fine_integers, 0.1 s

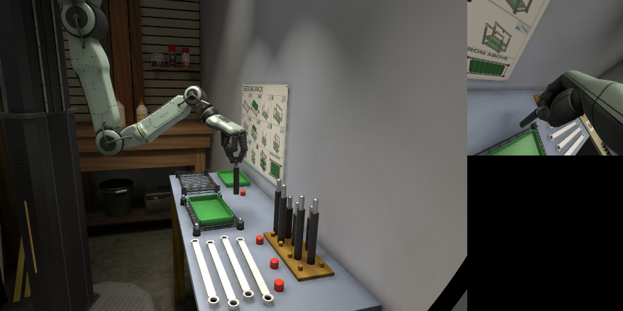R 589 10 222, 13 -6 -99, 91 -38 14, 2, tips 20 46 148, 31 68 150, 9 66 149, -13 51 67. Base. Camera 684 -1015 476, -10 97 -23, 99 10 2
58856,965,22156,25092,16772,1180,227,1987,4563,14830,3107,6815,14960,859,6585,14946,-1333,5129,6724,0,0,0

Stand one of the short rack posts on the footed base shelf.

56722,5681,21246,25227,16694,1241,0,2093,5936,14348,2969,6090,14713,817,5999,14662,-1328,5050,6776,7,0,4
